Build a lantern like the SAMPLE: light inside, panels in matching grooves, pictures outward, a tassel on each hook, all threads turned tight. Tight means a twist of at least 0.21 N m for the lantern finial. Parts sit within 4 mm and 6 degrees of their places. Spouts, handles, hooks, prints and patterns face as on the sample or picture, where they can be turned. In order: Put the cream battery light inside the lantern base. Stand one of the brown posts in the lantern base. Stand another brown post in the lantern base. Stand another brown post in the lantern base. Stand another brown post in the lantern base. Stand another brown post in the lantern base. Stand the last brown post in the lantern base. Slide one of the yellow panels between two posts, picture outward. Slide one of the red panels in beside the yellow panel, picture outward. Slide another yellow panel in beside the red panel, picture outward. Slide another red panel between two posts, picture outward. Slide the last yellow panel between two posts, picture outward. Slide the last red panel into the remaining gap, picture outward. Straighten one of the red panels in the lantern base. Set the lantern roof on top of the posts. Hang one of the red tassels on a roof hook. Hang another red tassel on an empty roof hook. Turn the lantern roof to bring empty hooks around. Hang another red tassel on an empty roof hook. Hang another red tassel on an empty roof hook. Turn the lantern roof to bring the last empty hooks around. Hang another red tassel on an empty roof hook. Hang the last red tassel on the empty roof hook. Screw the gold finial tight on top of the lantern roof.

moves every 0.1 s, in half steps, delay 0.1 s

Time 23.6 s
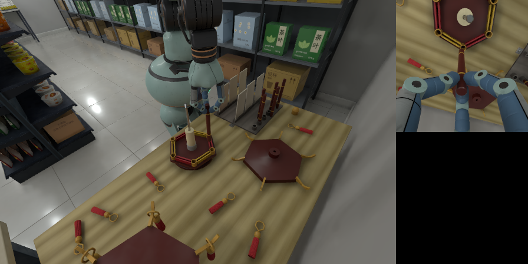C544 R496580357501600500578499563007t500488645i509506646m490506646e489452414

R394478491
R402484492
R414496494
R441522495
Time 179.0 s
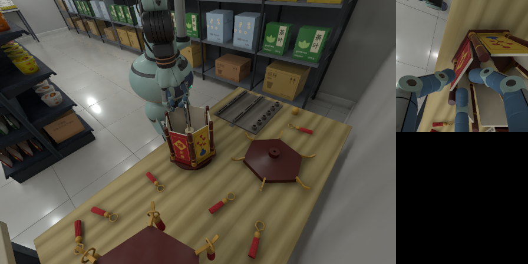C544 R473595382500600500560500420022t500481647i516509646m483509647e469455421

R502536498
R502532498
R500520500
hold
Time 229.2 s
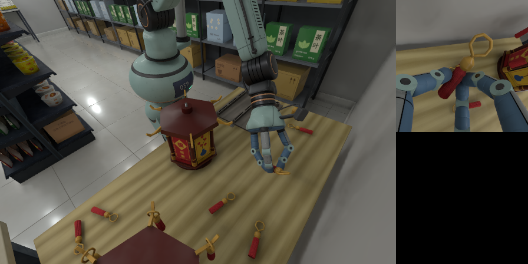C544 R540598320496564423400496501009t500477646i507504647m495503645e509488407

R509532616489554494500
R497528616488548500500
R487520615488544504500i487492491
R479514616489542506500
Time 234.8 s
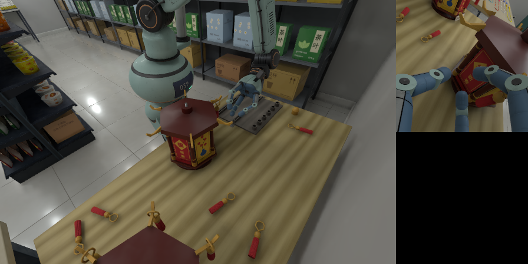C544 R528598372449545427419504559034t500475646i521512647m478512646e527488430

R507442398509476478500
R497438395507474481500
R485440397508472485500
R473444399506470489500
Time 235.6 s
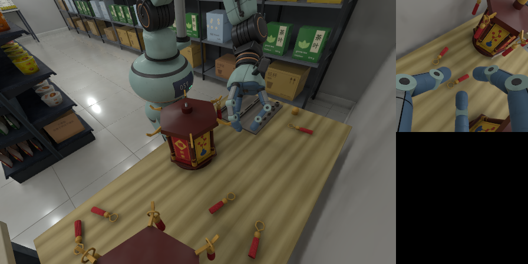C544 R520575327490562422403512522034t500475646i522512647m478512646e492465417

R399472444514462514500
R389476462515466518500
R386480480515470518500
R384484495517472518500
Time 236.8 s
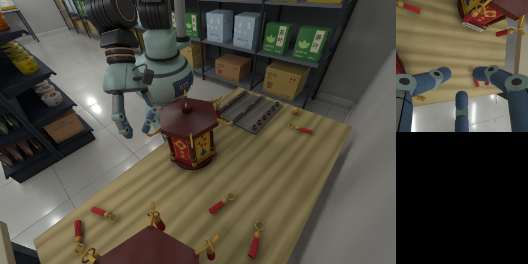C544 R452575331501590457409483463034t500475646i522512647m478512646e457456417

R449578568533494507500
R456580571533494505500
R462578574533496501500
R467574578532496499500
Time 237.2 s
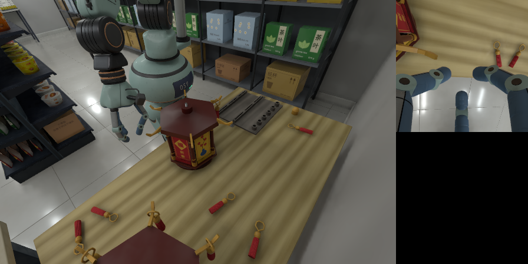C544 R441592347499598480411490455034t500475646i522512647m478512646e452462409

R474560569528496500500
R480544556520496501500
R487528536512498500500
R494512517
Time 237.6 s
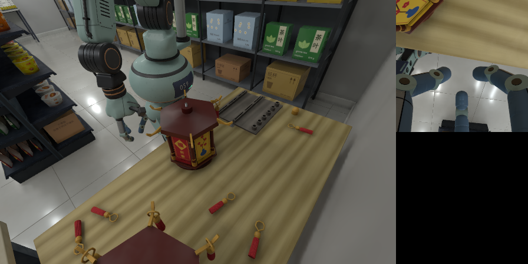C544 R436604362500600498413499451034t500475646i522512647m478512646e448466403

R498502502502500500500
hold
hold
hold
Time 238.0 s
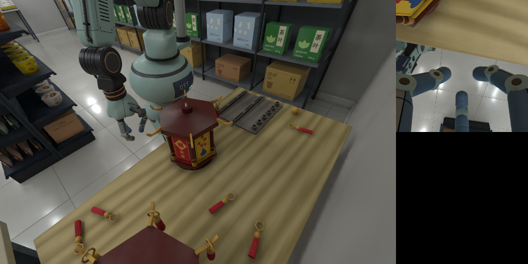C544 R435605363500600500413500451034t500475646i522512647m478512646e448467403

B501497500
B501493500
B501489500
B502485500
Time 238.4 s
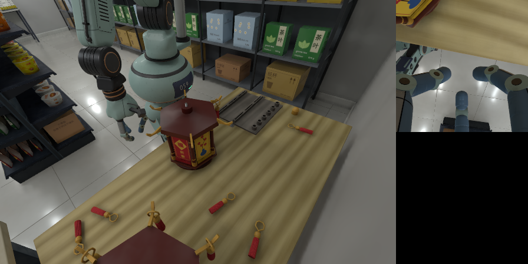C544 R435605361500600500413500451034t500475646i522512647m478512646e447467401

B503481500
B503477500
B503474500
B503471499
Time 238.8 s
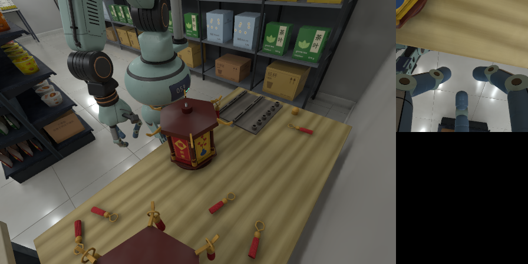C544 R430605353500600500413500451034t500475646i522512647m478512646e442467392

B503469499
B504467500
B505465500
B505463500
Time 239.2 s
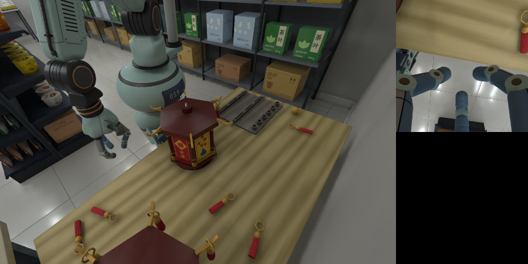C544 R423605341500600500413500451034t500475646i522512647m478512646e435467380

B504462499
B504463499
B504463500
B505463500
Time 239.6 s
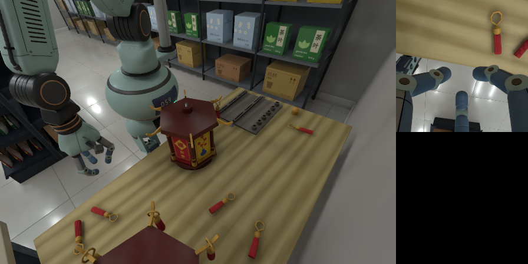C544 R415605326500600500412500452034t500475646i522512647m478512646e427467365

B505465500
B504466500
B504467500
B503470499
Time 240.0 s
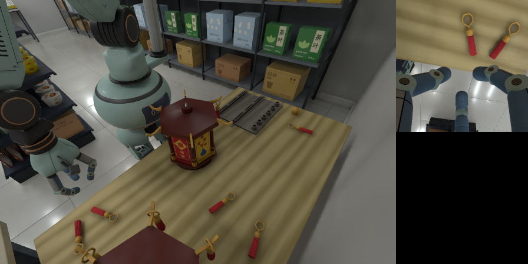C544 R407605313500600500413500452034t500475646i522512647m478512646e420467351

B503473499
B503476500
B503480500
B502483500
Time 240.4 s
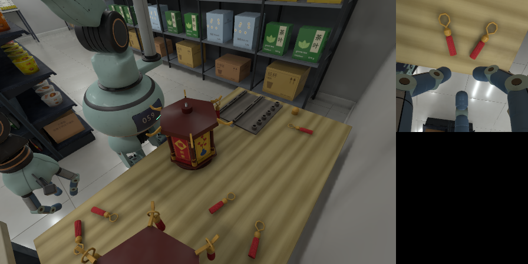C544 R401605302500600500412500452034t500475646i522512647m478512646e414467342

B501487500
B501491500
B501495500
hold
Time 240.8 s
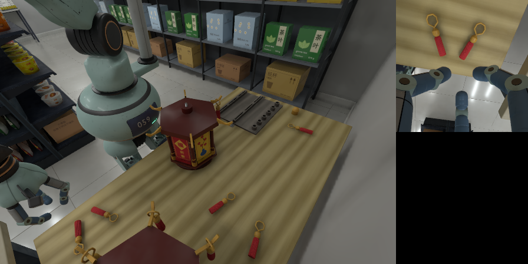C544 R399605298500600500412500452034t500475646i522512647m478512646e412467338

hold
hold
hold
hold
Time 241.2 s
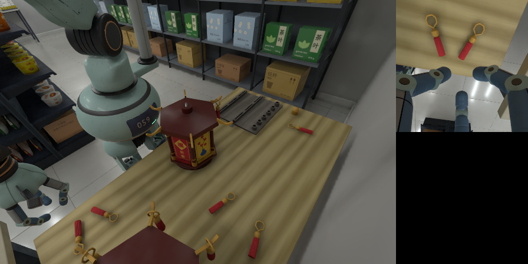C544 R399605298500600500412500452034t500475646i522512647m478512646e412467338

R499526490
R499554482
R498578476
R498590476
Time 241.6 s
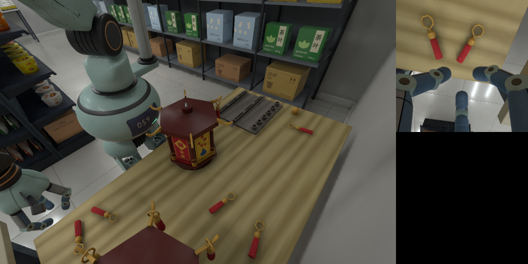C544 R399613295500600500412500452034t500475646i522512647m478512646e411475330

R498580484
R499554492498498500500
R500528498
hold
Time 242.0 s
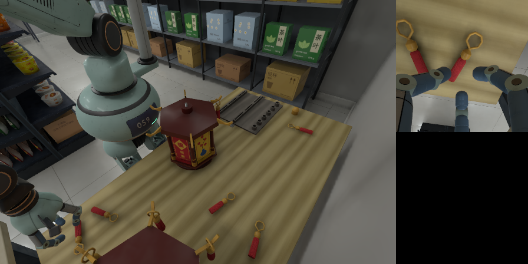C544 R398628292500600500413500451034t500475646i522512647m478512646e409485323

hold
hold
R497514507
R492530511
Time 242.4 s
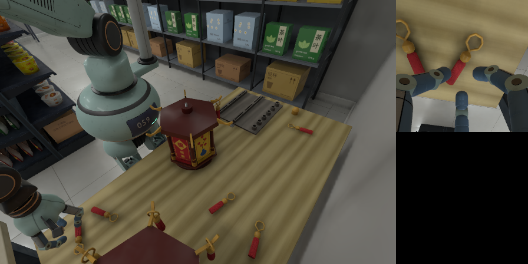C544 R398630293500600500413500451034t500475646i522512647m478512646e409486322

R492536511
R495532507
R499530504
R500528502
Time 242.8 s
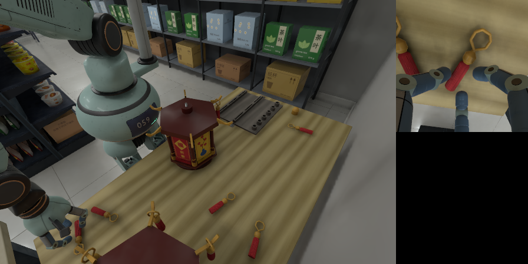C544 R397637294500600500413500451034t500475646i522512647m478512646e407492319

R500516500
hold
hold
Rt500505500i496498500m504498500
hold
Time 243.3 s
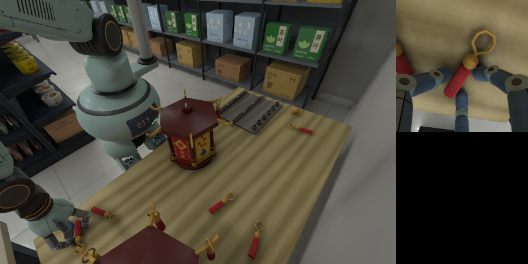C544 R397639294500600500413500451033t500476646i521512647m479512646e407493318

Rt500505500i496498500m504498500
Rt500505500i496497500m504498500
Rt500505500i496497500m504498500
Rt500499500i495497500m502499500
Rt500503498i496498498m503498498
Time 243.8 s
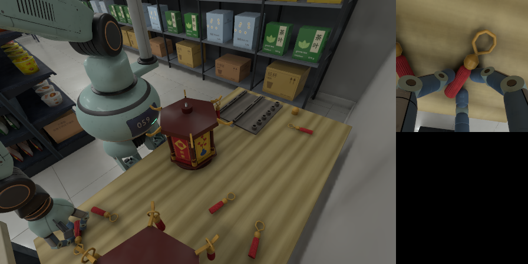C544 R397639294500600500413500451023t500481647i517510647m483510647e407493318

Rt500507496i491495495m508494495
R500502500t500512495i487492492m513492493
Rt500512495
R500496500
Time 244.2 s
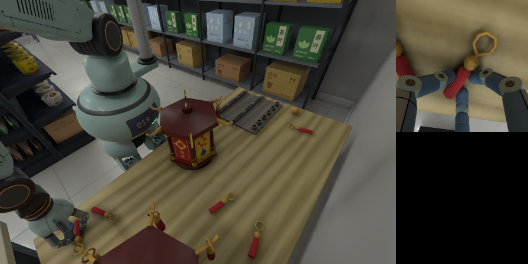C544 R397639294500600500413500451018t500482646i514509646m486509645e407493318

R503478504502498500500m509494495
R507458509506492497500i490492494m509493495
R520456529513476490500
R534462550519460481500
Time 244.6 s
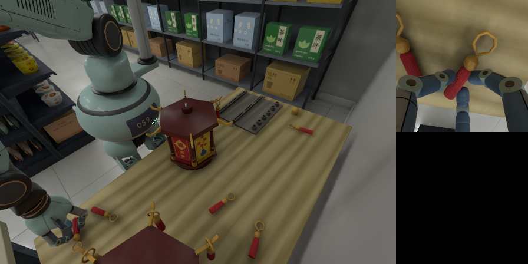C544 R399633296502600503416503447018t500482646i514509646m487509645e408487321

R547468560524448470500
R556468565523442464500
R560466564520442457500
R562464562517444451500
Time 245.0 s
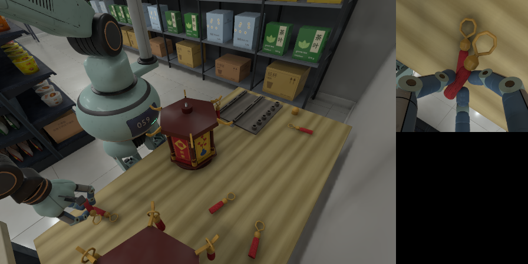C544 R410626310519596523446529421018t500482646i514509646m487509645e409484323

R563464557512446448500i491491494m508493495
R564464553508450444500
R562464550505454439500
R561466546503456435500
